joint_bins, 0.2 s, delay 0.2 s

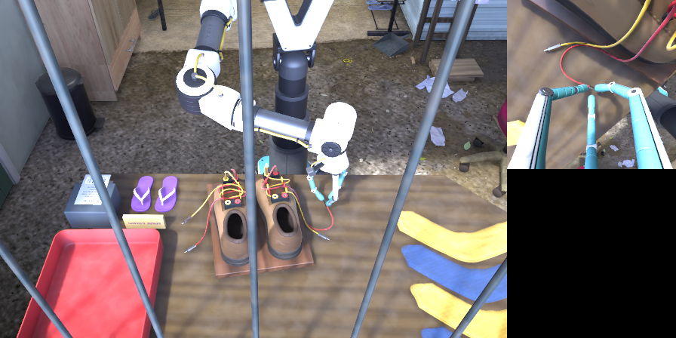R joints 72 24 -88 87 -107 83 64, 495 4 832, 0 0 -100, -100 0 0, 16, tips 0 -14 200, 13 7 199, -12 7 199. Torso joints 402. Base. Camera 1298 -304 1835, -69 8 -72, 14 99 -2

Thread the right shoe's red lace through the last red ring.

124 127 133 128 124 132 184 24 128 128 128 128 128 128 128 128 128 128 128 128 128
